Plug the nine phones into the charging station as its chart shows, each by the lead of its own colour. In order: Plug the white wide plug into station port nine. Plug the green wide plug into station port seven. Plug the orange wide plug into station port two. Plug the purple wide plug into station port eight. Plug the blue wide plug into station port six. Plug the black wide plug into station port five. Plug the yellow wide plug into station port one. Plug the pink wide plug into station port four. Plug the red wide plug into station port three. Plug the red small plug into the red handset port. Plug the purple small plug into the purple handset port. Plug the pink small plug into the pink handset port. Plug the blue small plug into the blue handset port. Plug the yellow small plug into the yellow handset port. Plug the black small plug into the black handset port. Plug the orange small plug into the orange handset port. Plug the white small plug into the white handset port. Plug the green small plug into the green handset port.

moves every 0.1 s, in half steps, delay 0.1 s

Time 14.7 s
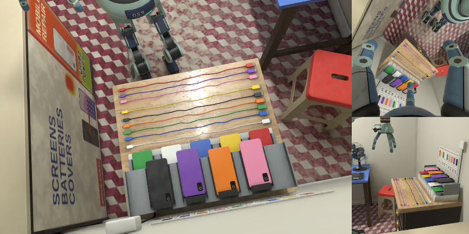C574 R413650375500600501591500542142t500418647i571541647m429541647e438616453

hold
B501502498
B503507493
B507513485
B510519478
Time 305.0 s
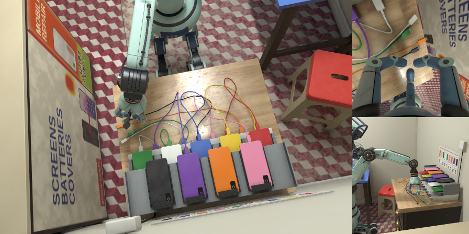C574 R441752323475597492428487568016t500484633i514508632m486508632e473675411

R496510499500504500500
hold
hold
hold
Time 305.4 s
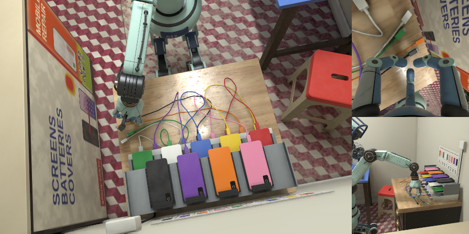C574 R439755323475597493431487571016t500484633i514508632m486508632e473675411

R497518500499496502500
R493536500499492502500
R492540497500490503500
R494536498500492503500
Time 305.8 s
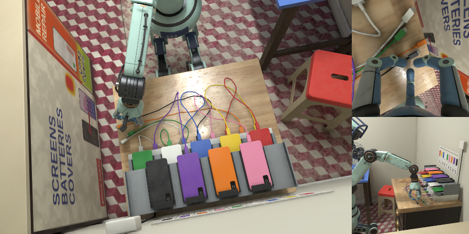C574 R438761323474596492428486568016t500484633i514508632m486508632e472676410

R496528499499494502500
R497518500
R500508500
Ri500500501
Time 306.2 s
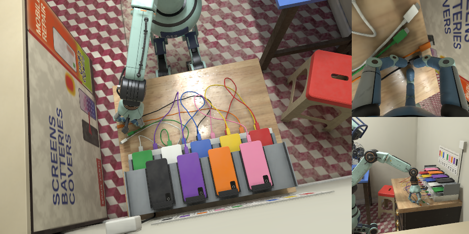C574 R438765323474596491426486566016t500484633i514508632m486508632e472676409

Rm500499501
hold
Rt500505500i497498501m504497500
Ri496498501
Rt500502500m504498500
Rt500499499i496498500m504498500
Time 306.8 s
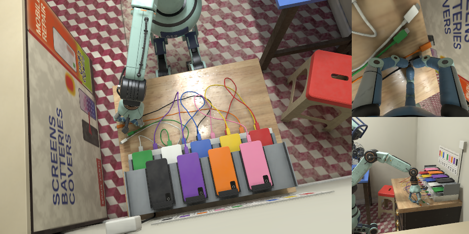C574 R438765323474596491426486566010t500487633i512507632m489506632e472676409

Ri496497500m504498500
Rm504498500
Ri497498501m504498500
Ri497498501m504498500
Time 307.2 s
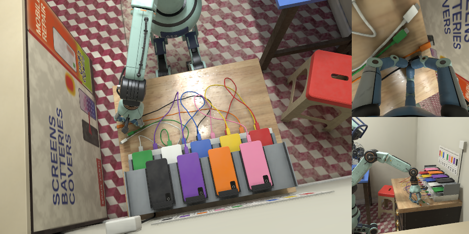C574 R437765323473596491426486566006t500485632i509505631m494504633e472676409

Rm501500500
Rt500501500i500501501m501499499
Rt500504498i497499499m505497496
Rt500506497i494497497m508495494
Rt500507496i492496495m510494492
hold
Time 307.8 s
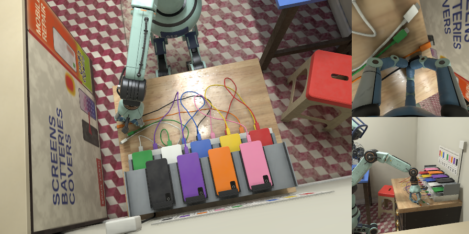C574 R438765323474596491426486566004t500486632i508504630m494503633e472676409

Rt500507496i493497496
R500496500
R500484500
R504466501t500505497i494498497m509496493
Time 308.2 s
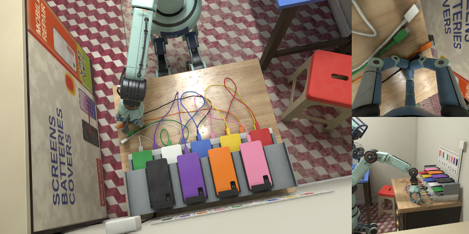C574 R438764323474596491426486566001t500488632i507503630m494502633e472676410

R510450503t500503498i495498498m508496495
R512448504
R510452503t500504498
R506472502
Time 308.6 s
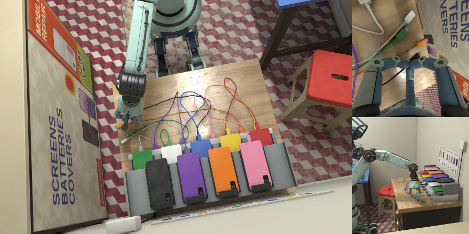C574 R440754324474596491426486566001t500488632i507502631m495502633e473673413

Rm509496494
R498500499i494498497
hold
R500500500
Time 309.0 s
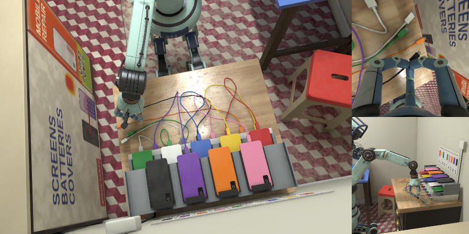C574 R440752324474596491426486566001t500488632i507502632m495502634e473673413

Rt500505497
R501496498500498500500
R508480496498488503500
R516462492498476506500
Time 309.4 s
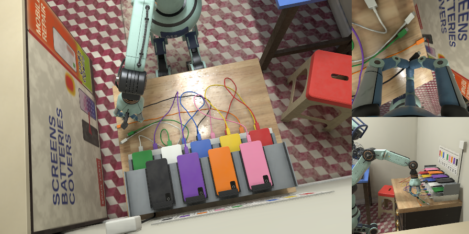C574 R440751323474596490425486565000t500489632i507503632m495502634e474673414

R523450489497468508500
R524446487497464508500
R524446487497464508500
R522450486497464508500i493498496m510495493
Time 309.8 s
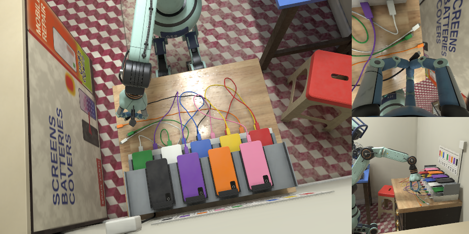C574 R445740321472594481412482545000t500489632i507503632m495502634e476670418

R523452482496464509500i494498496m509496493
R525458479496464509500
R527466475495464507500
R528474471494464505500
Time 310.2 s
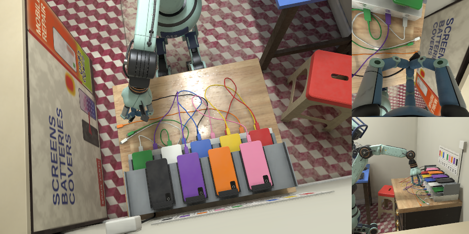C574 R450731317472592472405478522000t500489633i507503632m495502634e477668420

R530482465494464505500
R532488459494464505500
R531496456493464507500
R530504455493464507500
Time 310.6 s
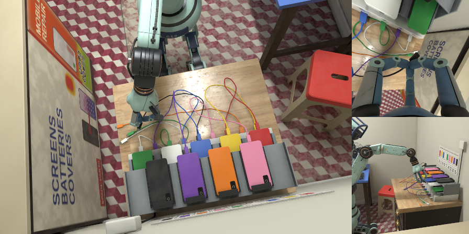C574 R457726307478589460404473493000t500489633i507503632m495502634e478669419

R528508454492464504500
R524512456492464504500i493498496m510495493
R516518457490464503500t500506496i492497495m511495492
R511520461490466503500i492497494m511494491
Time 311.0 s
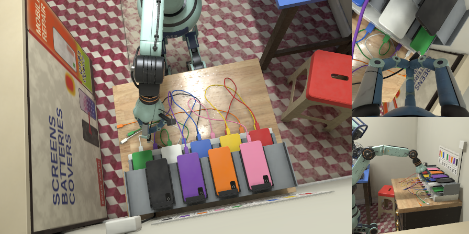C574 R463728297487586451410468469000t500489633i507503632m495502634e478672414

R507518463493474503500t500507496i491496494m512494491
R509510467496484499500t500506496i492497495m511495492
R507506480t500505497i494498496m509495493
hold
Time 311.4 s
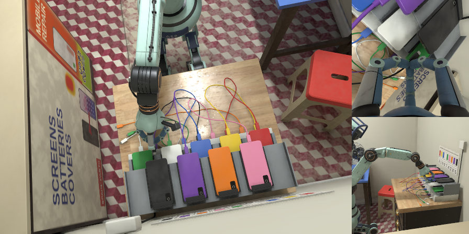C574 R466732289495584446417466455000t500489633i507503632m495502634e477676410

hold
hold
Rm510495493
hold
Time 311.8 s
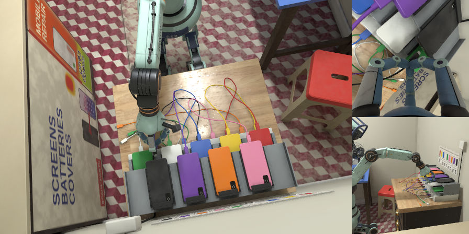C574 R466732289495584446417466456000t500489633i507503632m495502634e477675410

hold
R502498494501498508500
R504496488501498516500
R503496490
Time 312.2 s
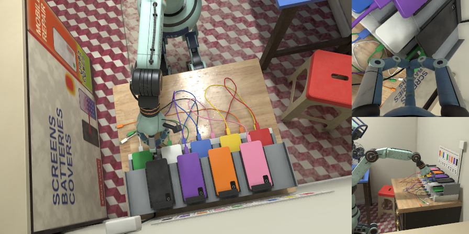C574 R466731288492584446419463455000t500489633i507502632m495502634e477676409

hold
hold
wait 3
R501500498
hold
